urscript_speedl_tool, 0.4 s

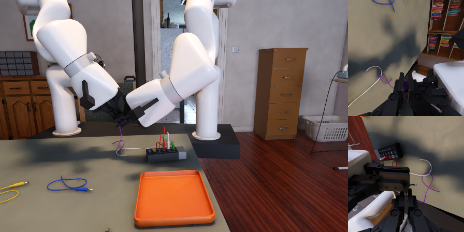R -169 150 656, 54 83 15, -84 53 9, 6. L -143 159 619, -84 52 15, -51 -86 6, 6. Camera 1074, 0 24 97, 100 1 0

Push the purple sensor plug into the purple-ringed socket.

speedl(in_tool([0.000, -0.001, -0.002, 0.00, 0.00, 0.00]), a=5) # right
rq_move(198) # right
speedl(in_tool([0.000, 0.000, 0.000, 0.00, 0.00, 0.00]), a=5) # left
rq_move(254) # left
